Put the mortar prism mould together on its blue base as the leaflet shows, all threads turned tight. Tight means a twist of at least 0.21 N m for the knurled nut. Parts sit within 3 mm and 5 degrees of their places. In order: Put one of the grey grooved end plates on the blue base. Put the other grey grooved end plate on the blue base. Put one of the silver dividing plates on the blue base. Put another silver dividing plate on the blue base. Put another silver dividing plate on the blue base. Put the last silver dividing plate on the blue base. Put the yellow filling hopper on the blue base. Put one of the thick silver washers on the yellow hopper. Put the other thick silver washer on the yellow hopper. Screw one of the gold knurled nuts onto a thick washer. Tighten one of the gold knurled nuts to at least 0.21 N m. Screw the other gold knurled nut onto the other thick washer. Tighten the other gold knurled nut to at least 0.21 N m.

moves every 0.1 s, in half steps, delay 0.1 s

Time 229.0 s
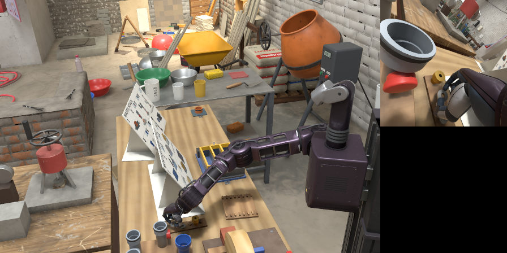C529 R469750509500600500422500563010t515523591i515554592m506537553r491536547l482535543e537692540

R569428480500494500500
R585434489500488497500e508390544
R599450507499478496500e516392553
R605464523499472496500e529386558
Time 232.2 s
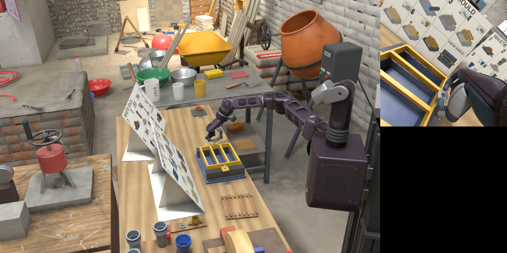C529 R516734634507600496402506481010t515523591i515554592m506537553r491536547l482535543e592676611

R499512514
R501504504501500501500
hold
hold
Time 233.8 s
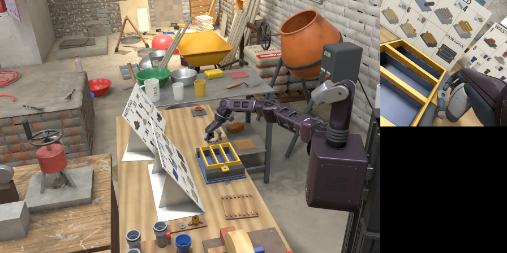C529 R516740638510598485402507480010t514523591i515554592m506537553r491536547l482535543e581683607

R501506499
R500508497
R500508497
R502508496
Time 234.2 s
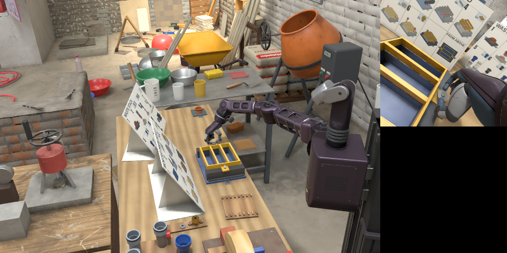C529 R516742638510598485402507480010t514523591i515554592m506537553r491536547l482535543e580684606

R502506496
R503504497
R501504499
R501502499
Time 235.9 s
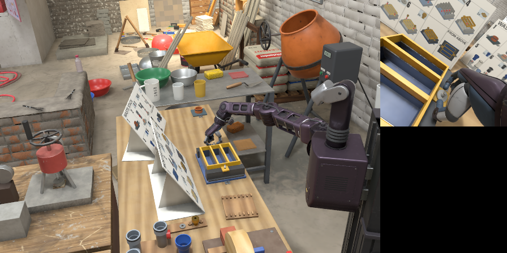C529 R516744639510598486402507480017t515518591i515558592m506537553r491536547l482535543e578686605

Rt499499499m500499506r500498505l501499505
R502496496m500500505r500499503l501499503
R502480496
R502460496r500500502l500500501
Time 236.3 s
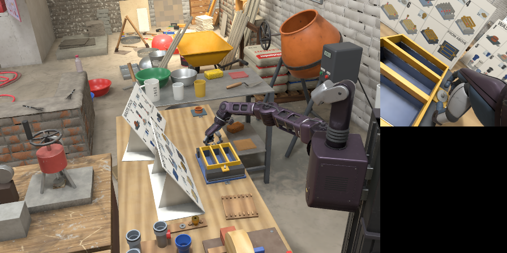C529 R516744638510598486402507480021t514516591i514563592m506536561r491534552l482533547e579686605

R502438485l500500501
R503428468500502500500m500500501l500500501
R507444437501506499500r500500502l500500501
R508470408501508499500l500500501
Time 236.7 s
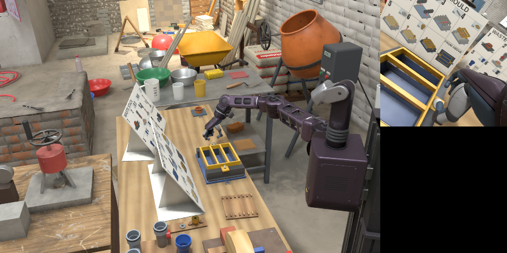C529 R516732635510598486402507481021t514516590i514563592m506536562r491534553l482533549e585679609

R507488387501508501500e569474518
R505494378501508501500r500500501l501500501e553480511
R506496374501510501500e538480506
R506496374500510500500e521486502
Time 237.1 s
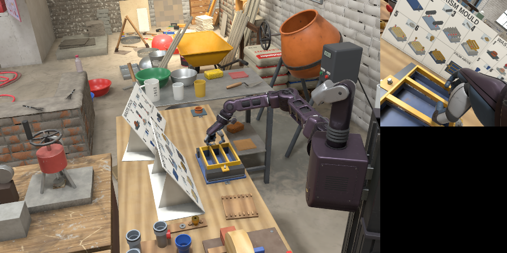C529 R517730613509599487401507487021t514516590i514563592m506536562r492534555l482533550e599673613

R506496374500510500500
R506498377500510500500
R505496378501510501500
R506496377501510501500
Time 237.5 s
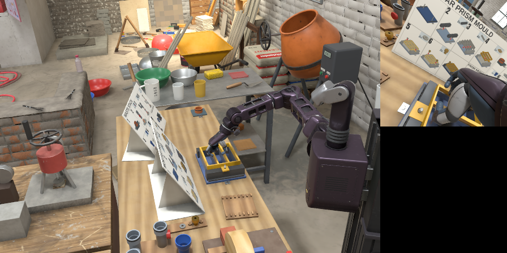C529 R518729589508599488400507494021t514516590i514563592m506536562r492534556l482533550e601670613

R506496377503510500500
R505498378501510499500
R503498380500510500500e429478476
R506498380500510500500
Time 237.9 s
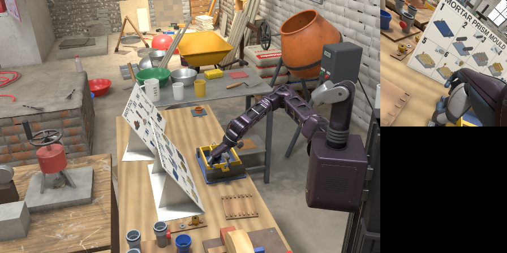C529 R519729562506599489400507501021t514516590i514563592m506536562r492534556l482533550e589666609

R505496378501512501500
R502498378503512500500
R495500379503512500500e390486425
R485504381503514500500e389486412
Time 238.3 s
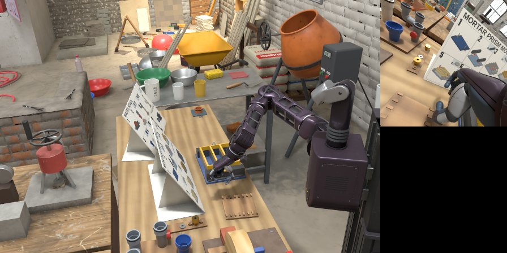C529 R520728541505599491401506508021t514516590i514563592m506536562r492534556l482533550e575664602

R469508387504518502500e391476391
R452512392504522502500e399464370
R434518408506524503500e417474369
R418524423506526503500e434502381
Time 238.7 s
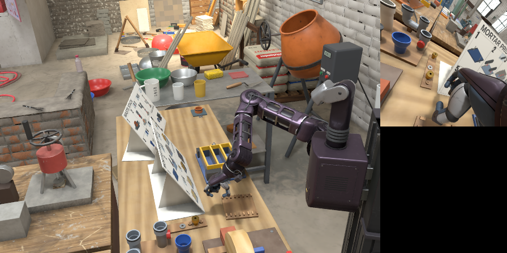C529 R512730519504600493402505521021t514516590i514563592m506536562r492534556l482533550e552659580

R405530441507528502500
R398532455507528502500
R401536469506526503500
R411544484506522503500
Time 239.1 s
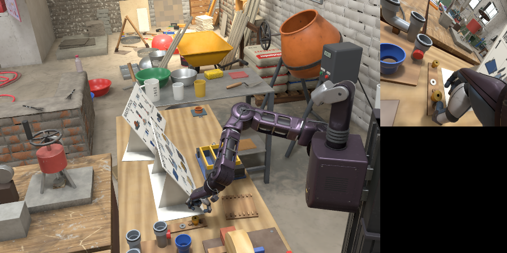C529 R493736507502600497408503540021t514516590i514563592m506536562r492534556l482533550e541663558

R430550504506514503500
R453552519503508503500
R471544527
R482536525
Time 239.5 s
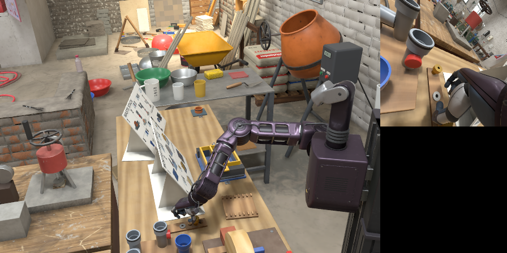C529 R479747509501600500412501548021t514516590i514563592m506536562r492534556l482533550e537675548

R491520514
R497508506
hold
hold
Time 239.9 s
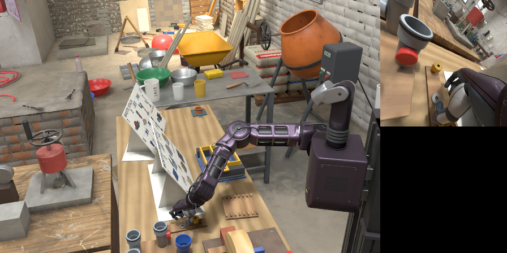C529 R478750511500600500412501548021t514516590i514563592m506536562r492534556l482533550e537677549

hold
R501502499
R503506500
R503508500501500501500
R501510499
R501510499
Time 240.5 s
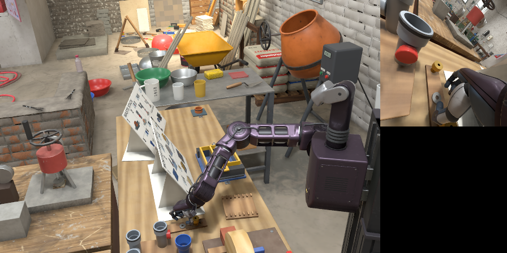C529 R478751511500600500412500548021t514516590i514563592m506536562r492534556l482533550e537678549

R501508499
R501508499
R501508499
R501510499
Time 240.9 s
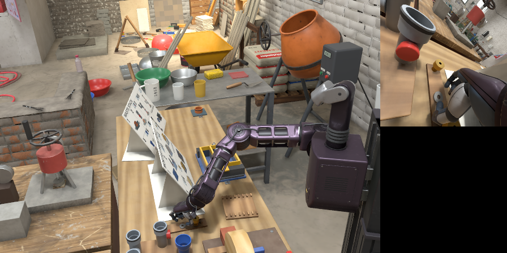C529 R478753511500600500412500548021t514516590i514563592m506536562r492534556l482533550e537680548

R501508499
R501508499
R501508499
R501508499
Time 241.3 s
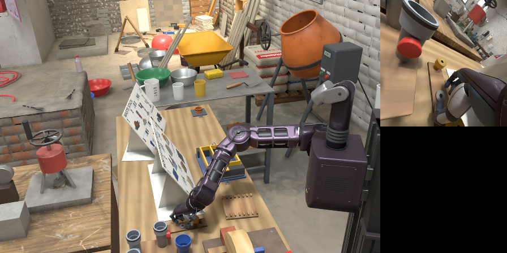C529 R478755511500600500412500548021t514516590i514563592m506536562r492534556l482533550e537681548

R501508499
R501508499
R501508499
R501508499
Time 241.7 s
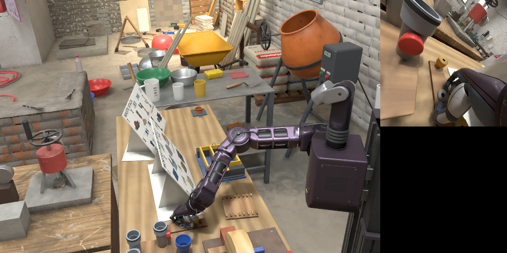C529 R478757511500600500412500548021t514516590i514563592m506536562r492534556l482533550e537683548

hold
R501498499
Ri499500501
hold
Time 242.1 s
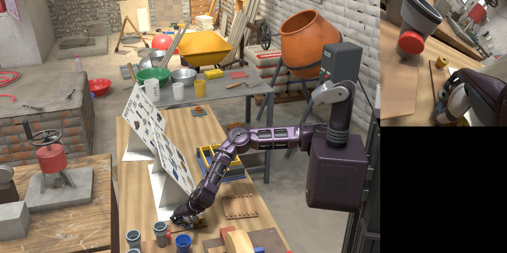C529 R478757511500600500412500548021t514516590i514563591m506536562r492534556l482533550e537683548

hold
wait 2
Rt500505500i500495500
Ri501495500
Ri501495500
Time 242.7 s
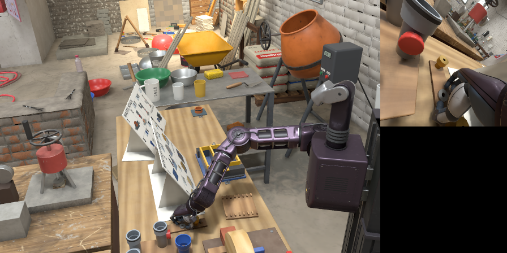C529 R478757511500600500412500548017t514518590i514560592m506536562r492534556l482533550e537683548

Ri501495500
Rt500502500i500495500
Ri500495500
Rt501500500i500499500
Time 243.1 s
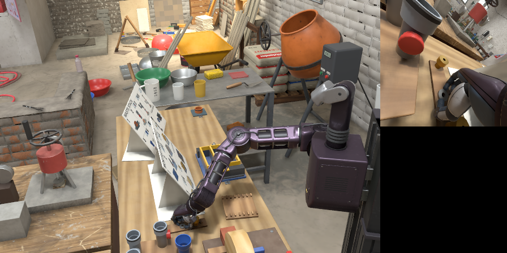C529 R478757511500600500412500548011t514521591i515555592m506536562r492534556l482533550e537683548

R503502497t500501499i500498499m500500499r500500499l500500499
Rt501504498i501496498m500500497r500500497l500500498
R501504499
Rt500505499i501495499m500500497r500500498l501500498
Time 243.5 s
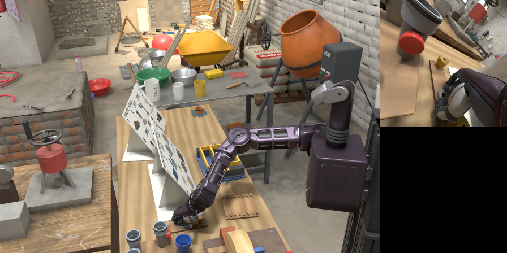C529 R478757511500600500412500548010t514522590i515554591m506536560r492534554l482533549e537683548

R501504499m500500497r500500498l501500498
Ri501494498r500500498
Rm500500497r500500498l500500498
hold
Rm500500497r500500498l500500498
